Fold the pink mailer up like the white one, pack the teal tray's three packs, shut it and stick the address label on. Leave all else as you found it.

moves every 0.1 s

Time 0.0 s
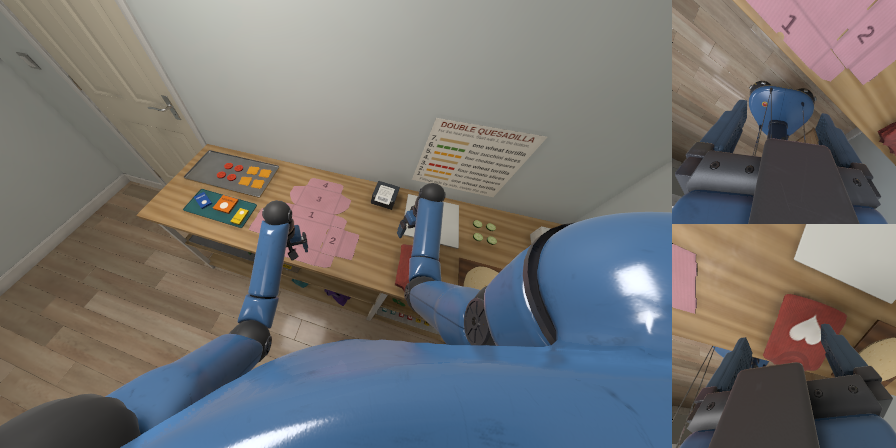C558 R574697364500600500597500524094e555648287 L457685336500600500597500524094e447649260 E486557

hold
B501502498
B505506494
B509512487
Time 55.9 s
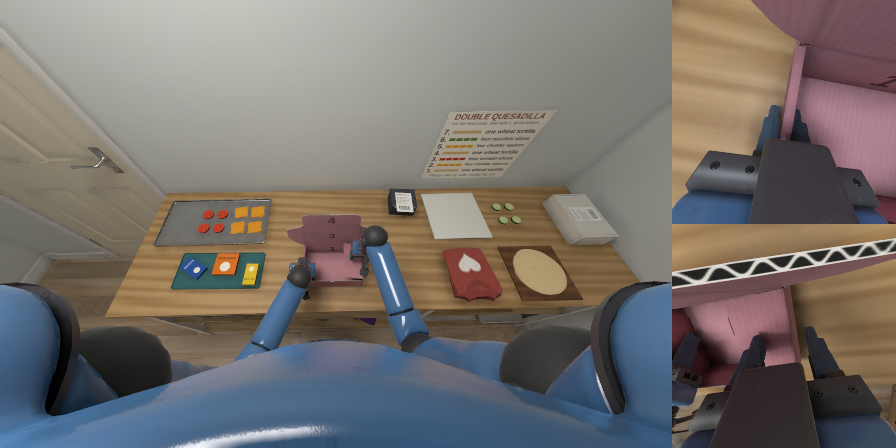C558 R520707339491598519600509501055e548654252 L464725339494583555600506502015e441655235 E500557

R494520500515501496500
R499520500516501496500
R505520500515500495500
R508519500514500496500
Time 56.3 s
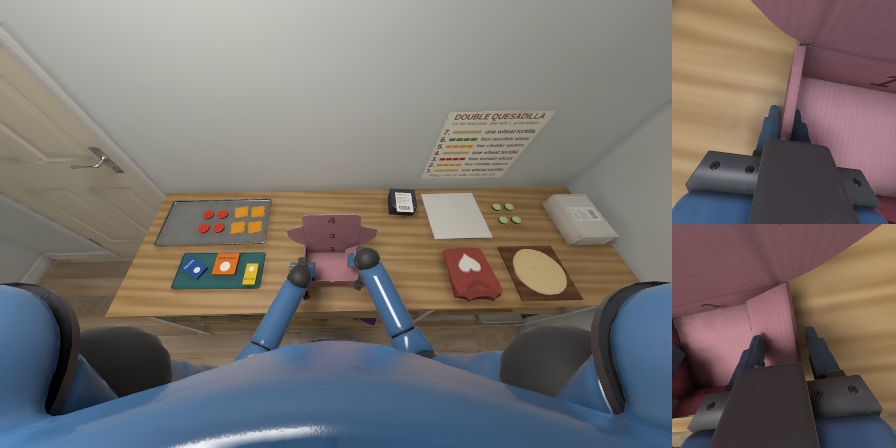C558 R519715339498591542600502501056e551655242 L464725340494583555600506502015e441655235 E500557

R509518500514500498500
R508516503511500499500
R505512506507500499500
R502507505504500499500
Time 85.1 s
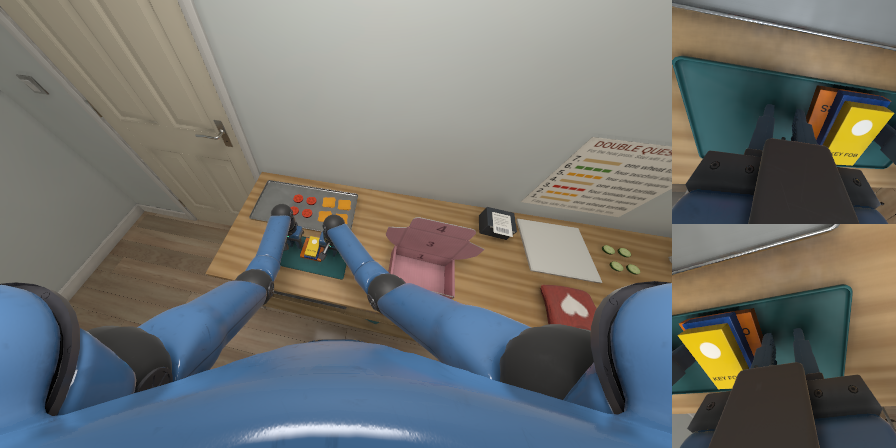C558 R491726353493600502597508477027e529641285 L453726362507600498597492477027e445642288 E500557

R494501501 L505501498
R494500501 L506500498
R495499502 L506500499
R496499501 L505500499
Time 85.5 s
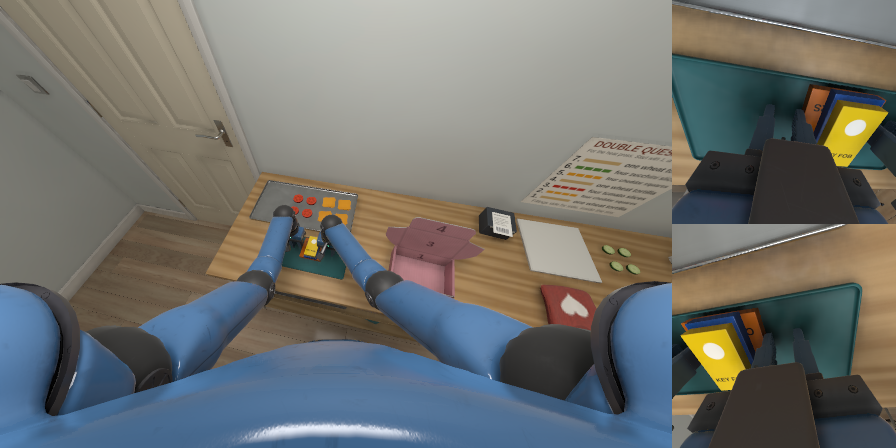C558 R489727354493600502597507477025e528639287 L455727362507600498597493477025e446642288 E500557

R496500501 L505500499
R496500501
hold
hold
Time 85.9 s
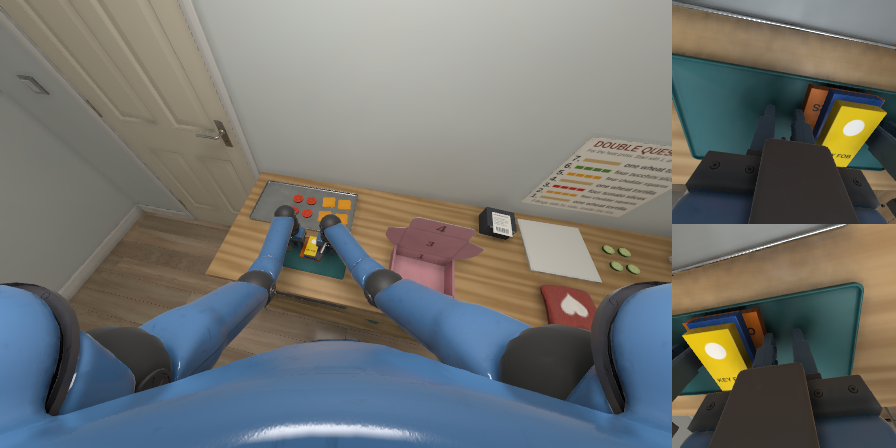C558 R489727354493600502597507477024e527639287 L455727362506600498597494477024e446642288 E500557

R497496501 L503496499
R497492501 L503492499
R497486501 L503487499
R497481501 L504483499
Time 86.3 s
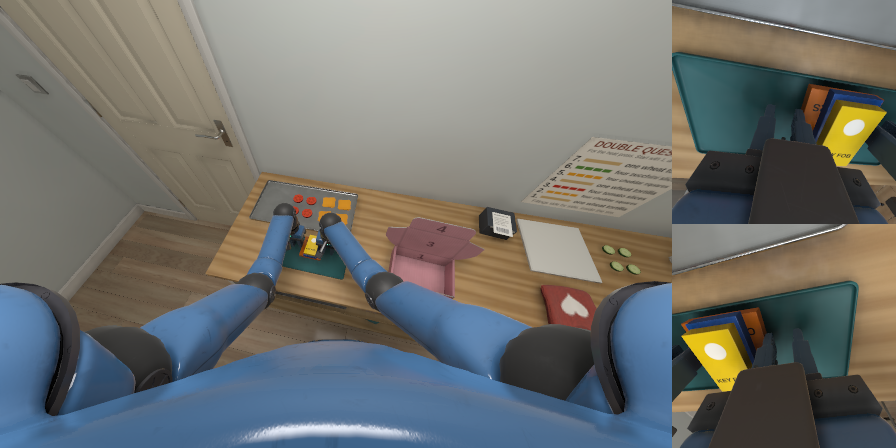C558 R489723354494600502597507477024e528640285 L455723362506600498597494477025e446643286 E500557

R497477501 L504479499
R497475501500499502500 L503476498500499498500
R497472501500497502500 L503473496500498498500
R498470500501496501500 L504472494500497499500
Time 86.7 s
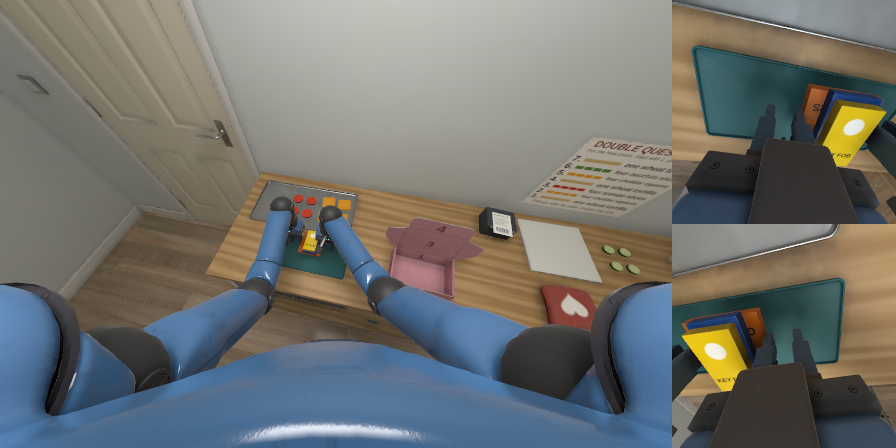C558 R489712354493600502598507480024e529642283 L455712361506600499598493479024e446645283 E500557

R501471494500496501500 L507472487500496499500
R504473487500495501500 L510474480499496498500
R507478481500494502500 L513480473499495498500
R508484476500494502500 L514486469500494499500
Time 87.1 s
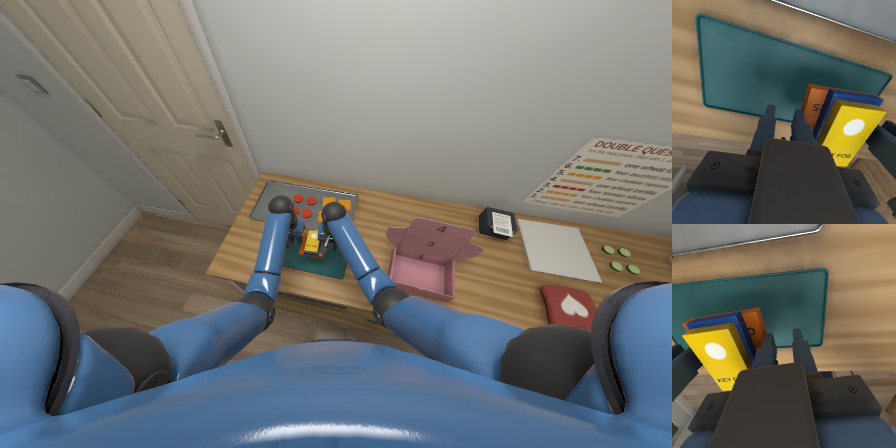C558 R492702347493600501599507487024e533645277 L458702352507600499599493487024e447648275 E500557

R509490474500494501500 L515491466500495499500
R509494473500494501500 L515494466500495498500
R509496474500495501500 L515497467499495498500
R508497475500495501500 L515497469499495499500
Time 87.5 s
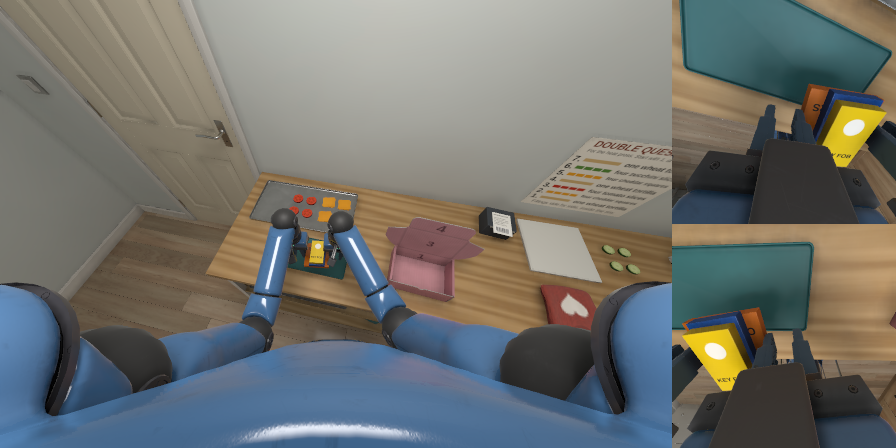C558 R498700336493600500600507495024e538650267 L463700338506600500600494495024e447653261 E500557

R508497477500496502500 L514497471500496499500
R507497478500496502500 L513497474500497498500
R506497480500497501500 L512498477
R504497483500498501500 L511498481500499498500
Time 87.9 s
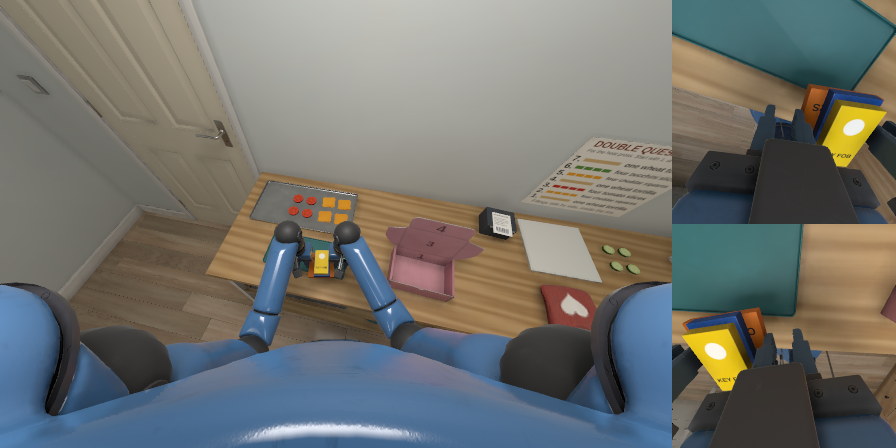C558 R502700327493600500600507499024e542653258 L467699327507600500600493499024e446654251 E500557

R502498487 L509498485
R501498491 L507499490
R499498495 L505499495500500499500
L504499498
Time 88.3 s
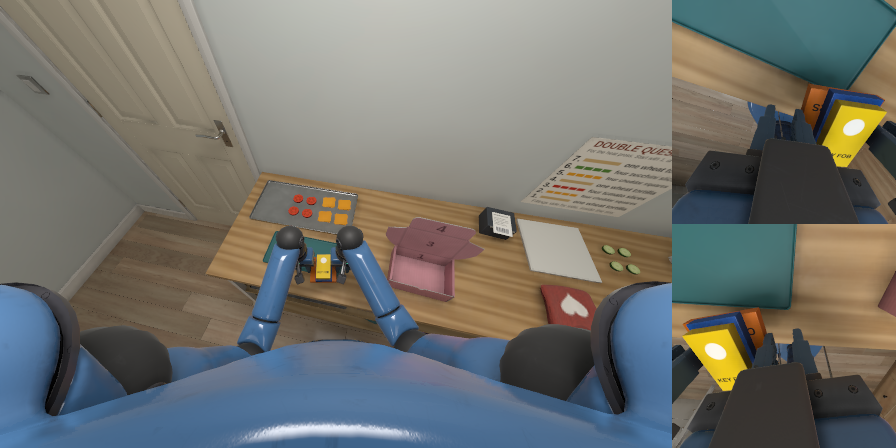C558 R503699323493600500600507500024e544654254 L469699323506600500600494500024e445655247 E500557

hold
hold
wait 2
B499498499
B499497499
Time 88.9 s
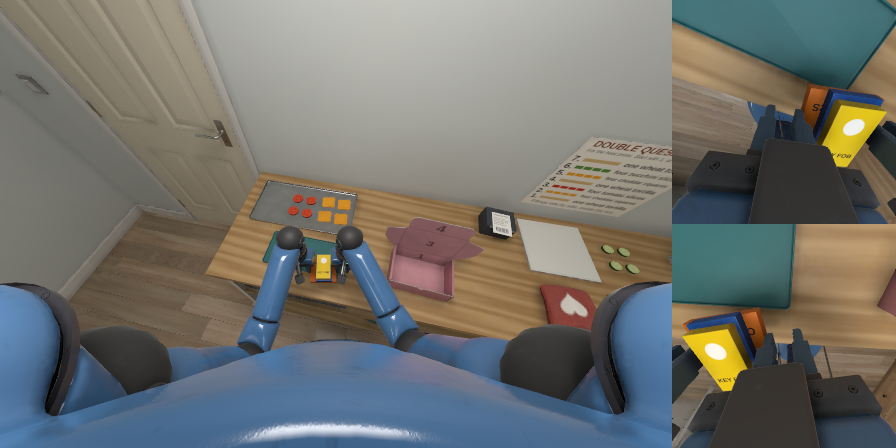C558 R503699323493600500600507500024e544654254 L469699323506600500600494500024e445655247 E500557

B499496498
B499495497
B498493497
B498492497
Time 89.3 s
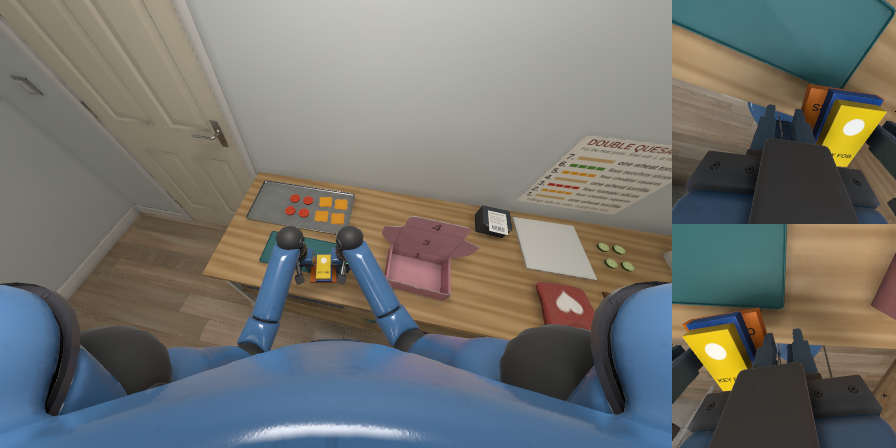C558 R503699323493600500600507500024e544654254 L469699323506600500600494500024e445655247 E500557

B498492496
B497491496
B497491496
B497490496
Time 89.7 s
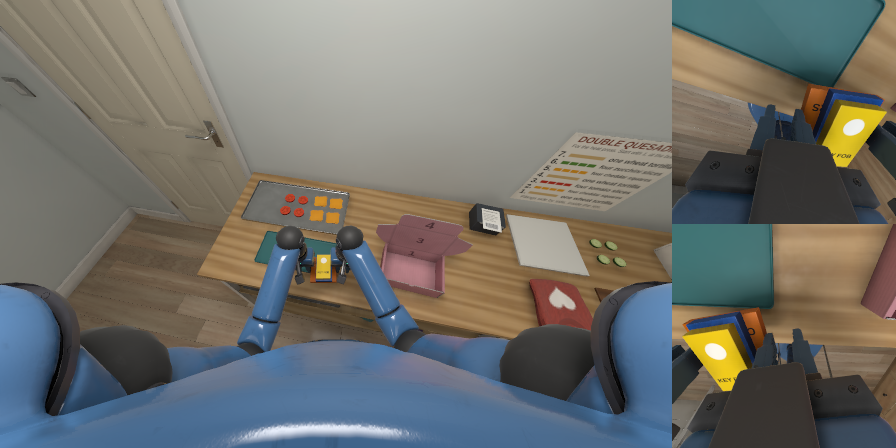C558 R503699323493600500600507500024e544654254 L469699323506600500600494500024e444655247 E500557

B497490495
B497490495
B498491496
B498491496
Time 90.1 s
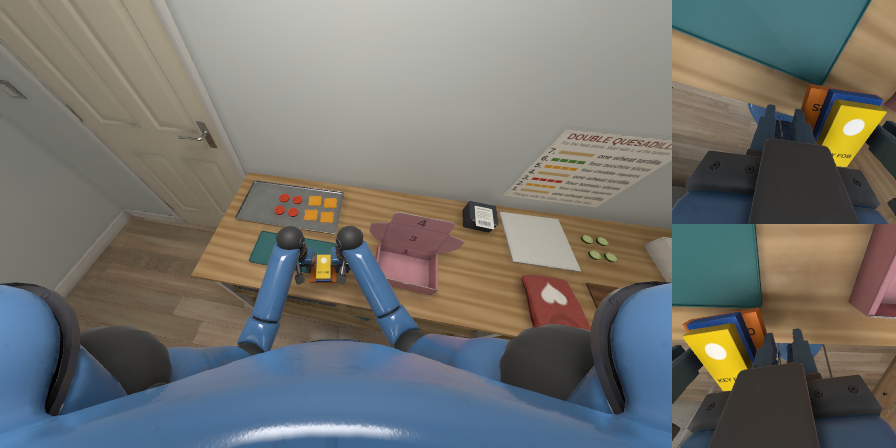C558 R503699323493600500600507500024e543654254 L469699323506600500600494500024e444655247 E500557

B497491496
B497491496
B498492496
B498493497
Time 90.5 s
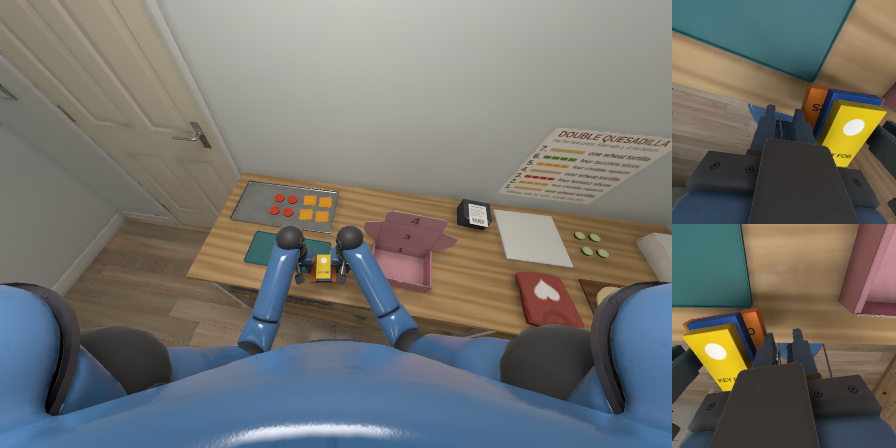C558 R503699323493600500600507500024e544654254 L469699323506600500600494500024e444655247 E500557

B498495498
B499496498
B500497498
B500498499
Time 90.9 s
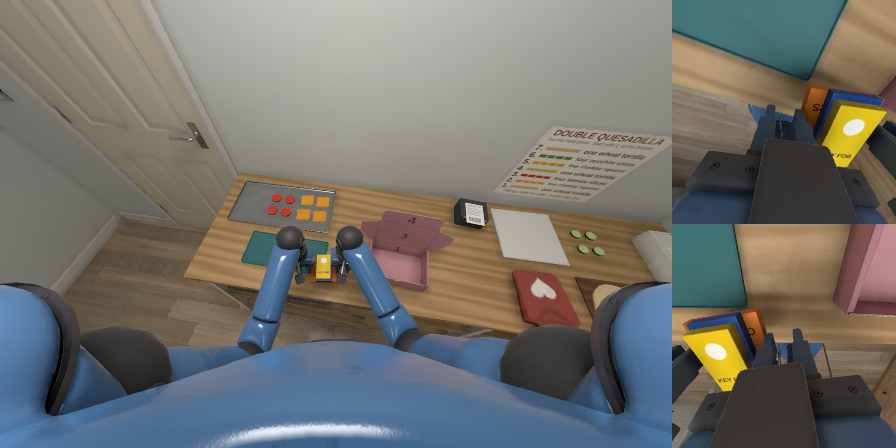C558 R503699323493600500600507500024e544654254 L469699323506600500600494500024e445655247 E500557

hold
B499499500
B499498499
B499497498
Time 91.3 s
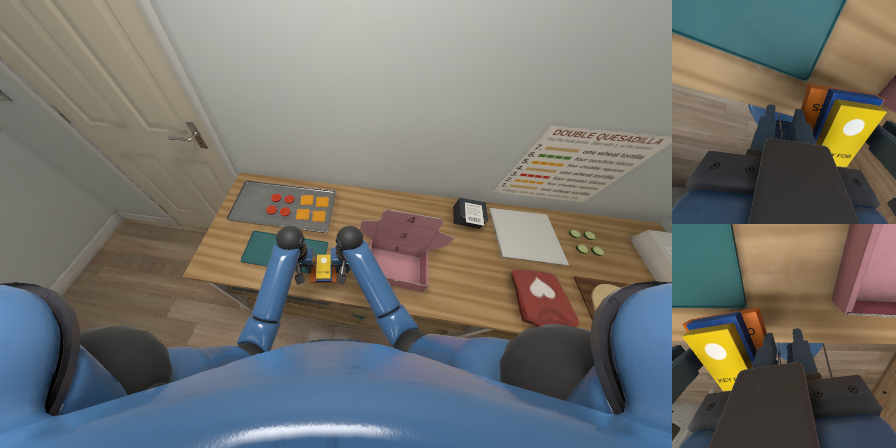C558 R503699323493600500600507500024e544654254 L469699323506600500600494500024e445655247 E500557

B499496498
B499494498
B498493497
B498493497
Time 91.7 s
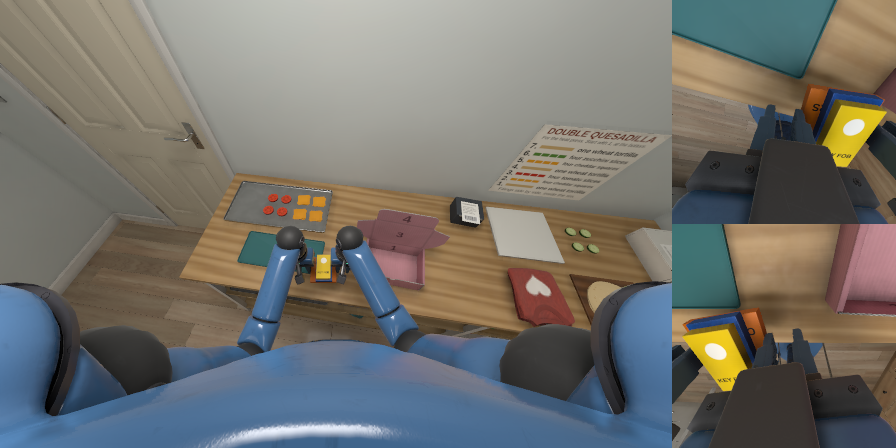C558 R503699323493600500600507500024e544654254 L469699323506600500600494500024e445655247 E500557

B498492496
B498491496
B497491496
B497491496
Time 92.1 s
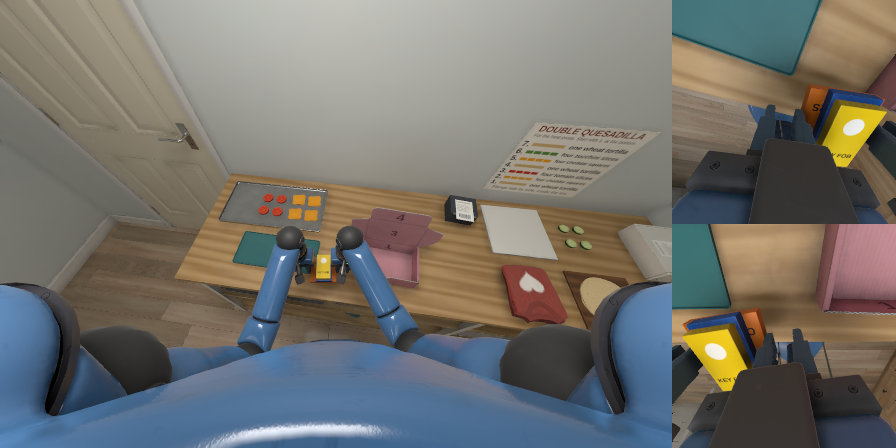C558 R503699323493600500600507500024e544654254 L469699323506600500600494500024e444655247 E500557

B497490495
B497490495
B497490496
B497491496
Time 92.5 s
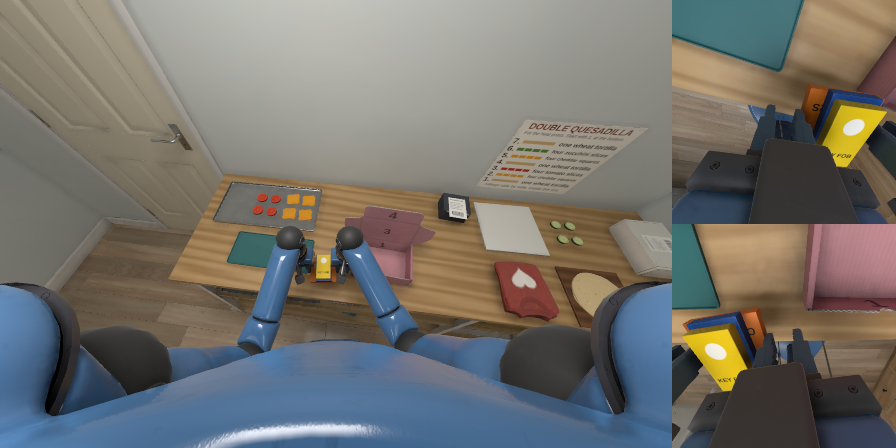C558 R503699323493600500600507500024e544654254 L469699323506600500600494500024e444655247 E500557

B498491496
B498492496
B498493497
B498494497
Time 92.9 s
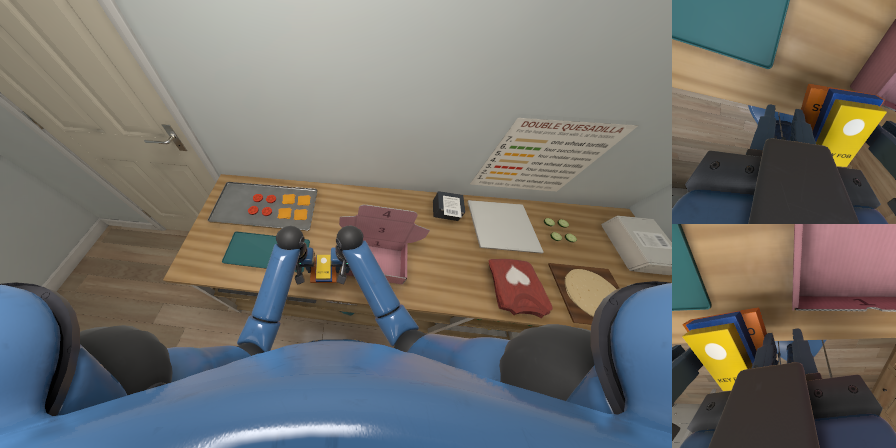C558 R503699323493600500600507500024e544654254 L469699323506600500600494500024e444655247 E500557

B499494497
B499495498
B499497499
B499498499
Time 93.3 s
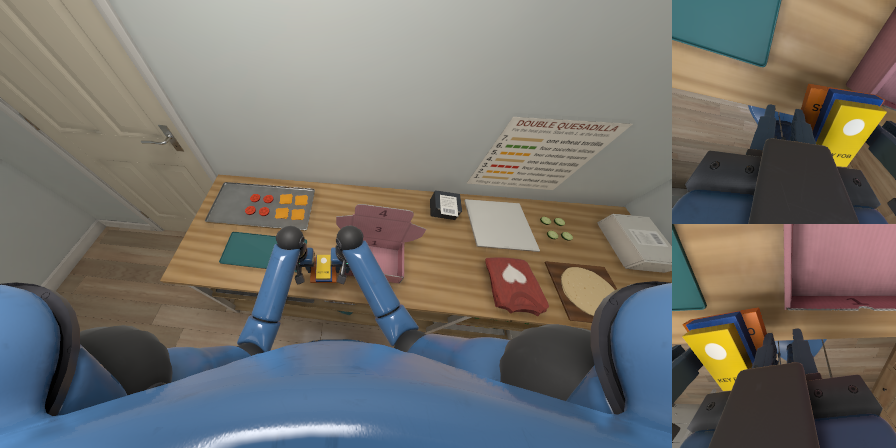C558 R503699323493600500600507500024e544654254 L469699323506600500600494500024e445655247 E500557

hold
hold
B500499499
B499497498
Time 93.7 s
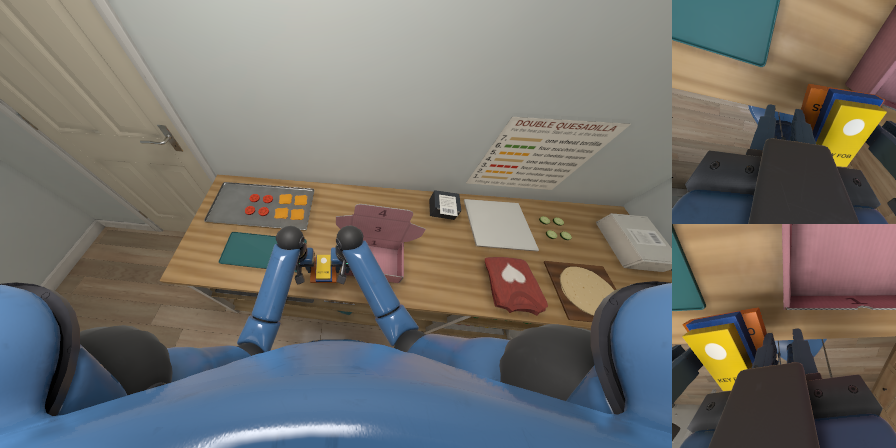C558 R503699323493600500600507500024e545654254 L469699323506600500600494500024e445655247 E500557

B498495498
B498494498
B498493497
B498492496
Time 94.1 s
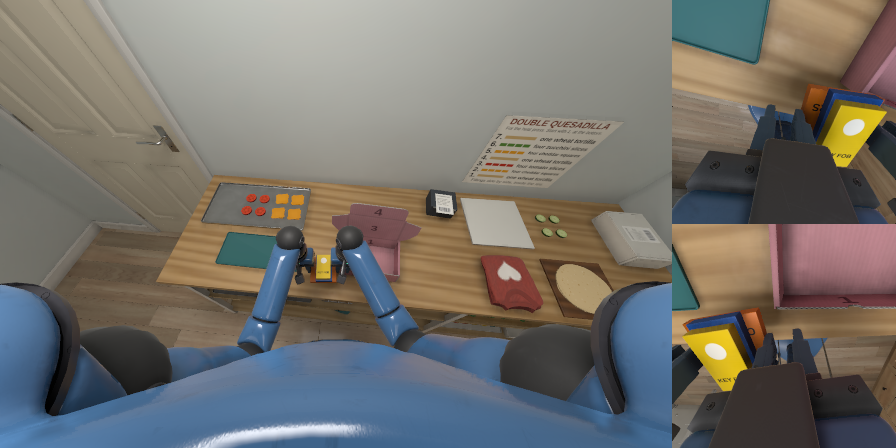C558 R503699323493600500600507500024e544654254 L469699323506600500600494500024e444655247 E500557

B498492496
B498491496
B497491496
B497490496
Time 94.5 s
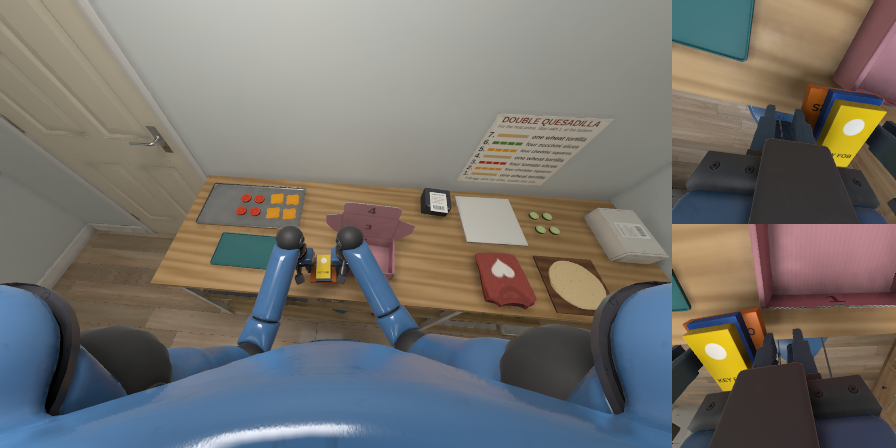C558 R503699323493600500600507500024e544654254 L469699323506600500600494500024e445655247 E500557

B497490495
B497490495
B497491496
B498491496
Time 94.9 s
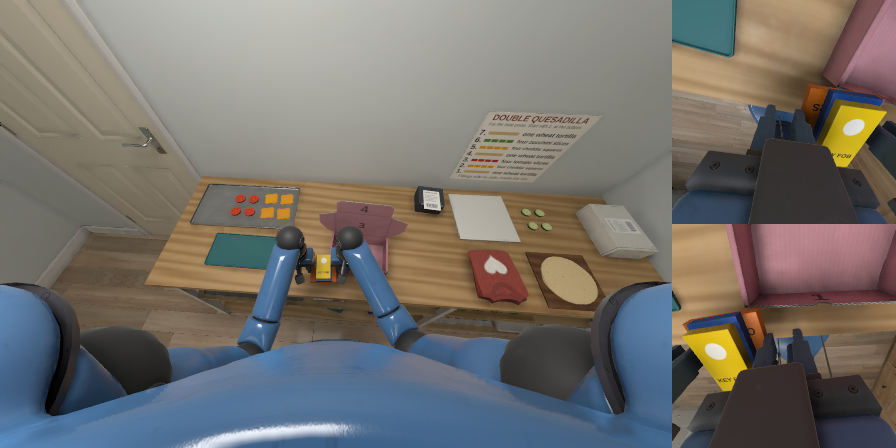C558 R503699323493600500600507500024e543654254 L469699323506600500600494500024e444655247 E500557

B498491496
B498492496
B498493497
B498494497
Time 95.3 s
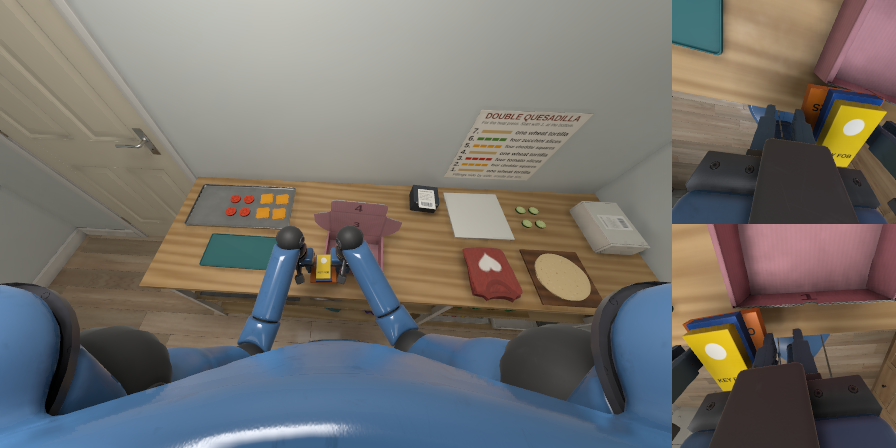C558 R503699323493600500600507500024e544654254 L469699323506600500600494500024e444655247 E500557

B498495498
B499496498
hold
B500499499
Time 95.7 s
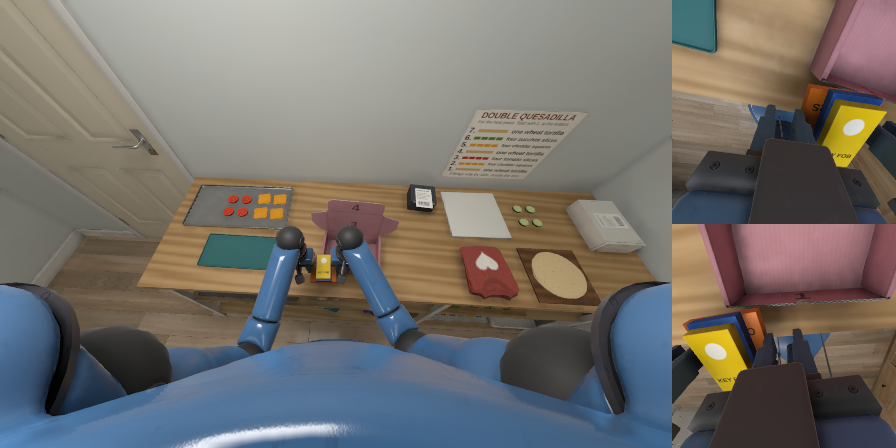C558 R503699323493600500600507500024e544654254 L469699323506600500600494500024e445655247 E500557

hold
B499498500
B499497499
B499496498
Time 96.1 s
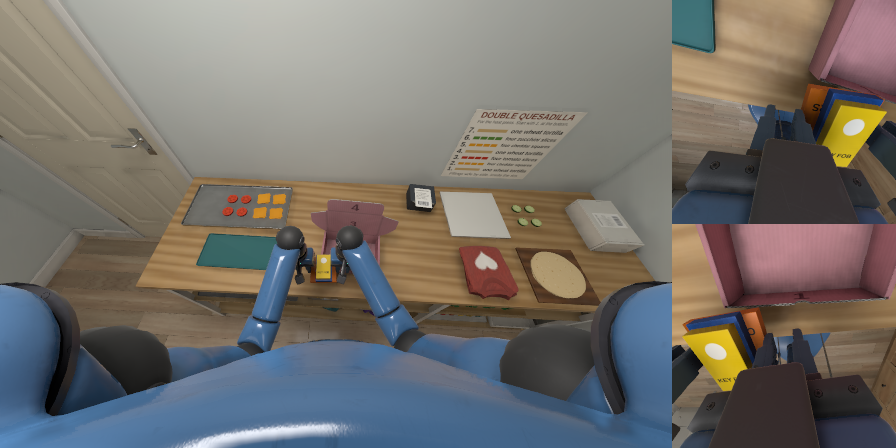C558 R503699323493600500600507500024e544654254 L469699323506600500600494500024e445655247 E500557

B499495498
B498494498
B498493497
B498492496
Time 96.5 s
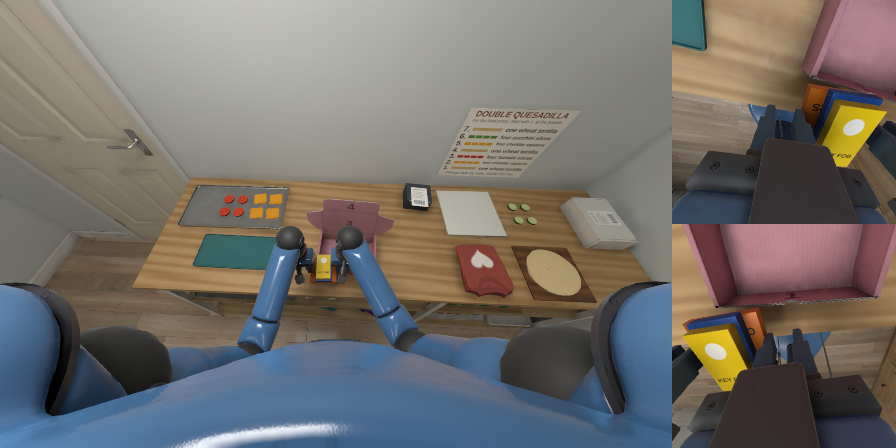C558 R503699323493600500600507500024e544654254 L469699323506600500600494500024e445655247 E500557

B498492496
B497491496
B497490495
B497490495
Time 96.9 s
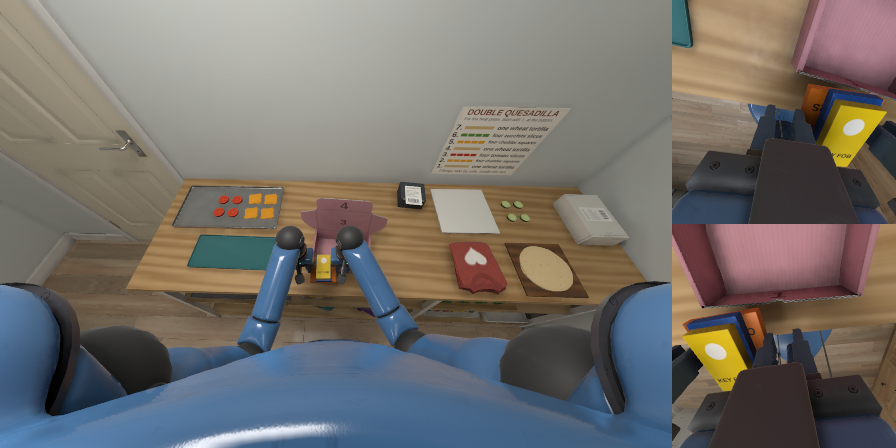C558 R503699323493600500600507500024e544654254 L469699323506600500600494500024e445655247 E500557

B497490496
B497490496
B498491495
B498492496
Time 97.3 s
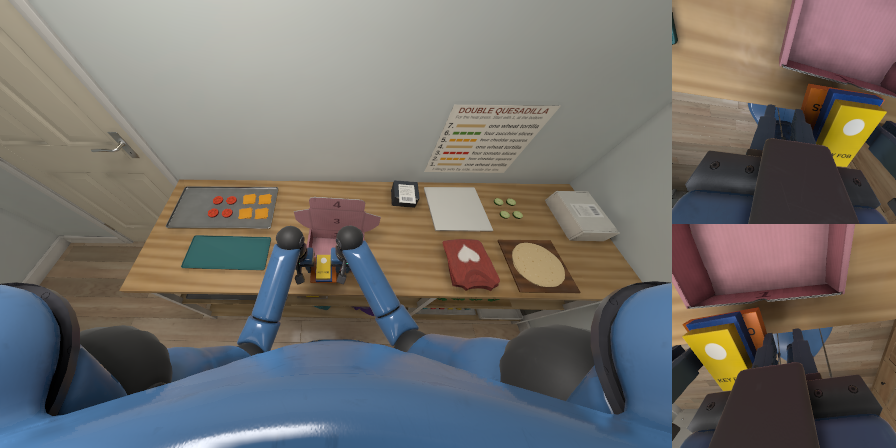C558 R503699323493600500600507500024e544654254 L469699323506600500600494500024e444655247 E500557

B498492496
B497492496
B498493497
B498494498
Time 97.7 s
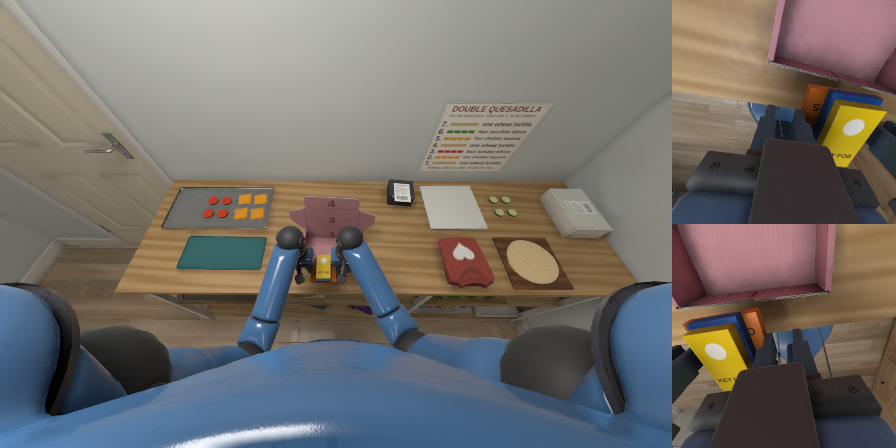C558 R503699323493600500600507500024e544654254 L469699323506600500600494500024e444655247 E500557

B499495498
B499496498
B499497499
hold
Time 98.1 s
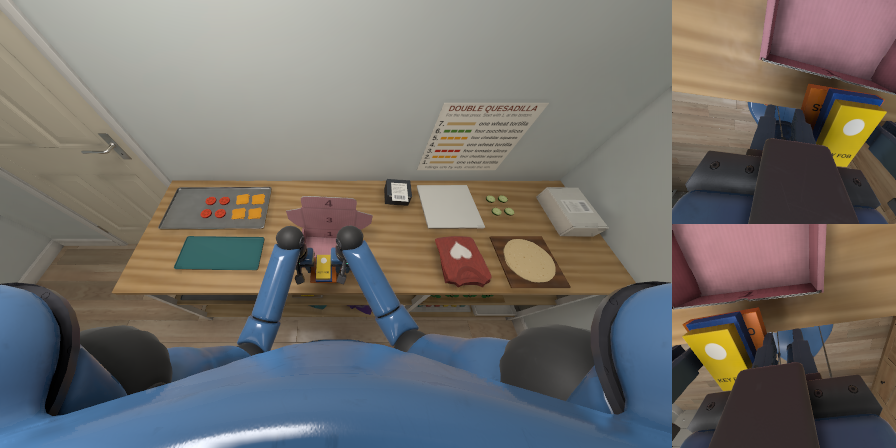C558 R503699323493600500600507500024e544654254 L469699323506600500600494500024e445655247 E500557

B499497498
B498492496
B497488494
B498491496
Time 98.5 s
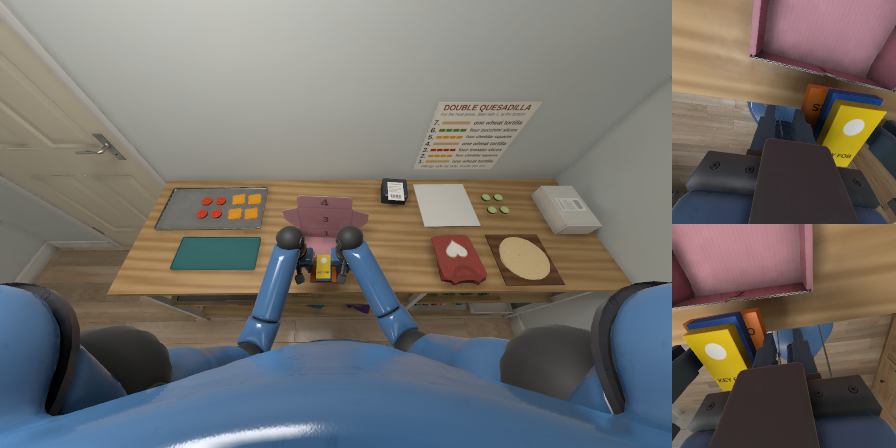C558 R503699323494600500600506500024e544654254 L469699323506600500600494500024e445655247 E500557

hold
hold
hold
hold
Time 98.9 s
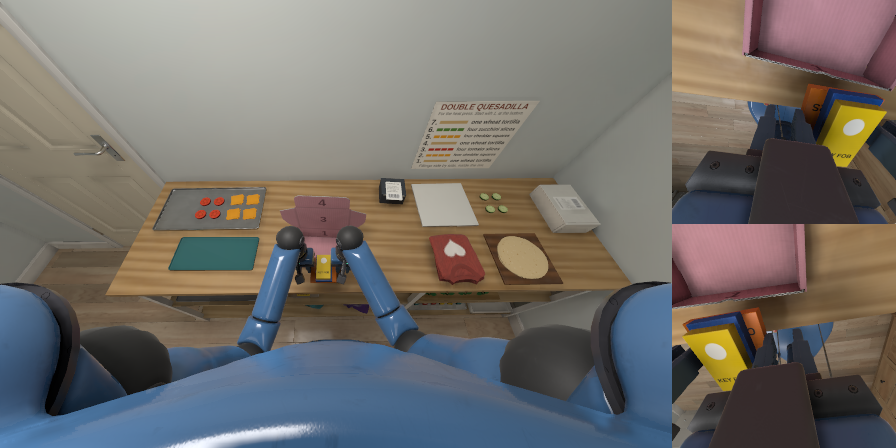C558 R503699323493600500600507500024e545654254 L469699323506600500600494500024e446655247 E500557

hold
hold
hold
hold
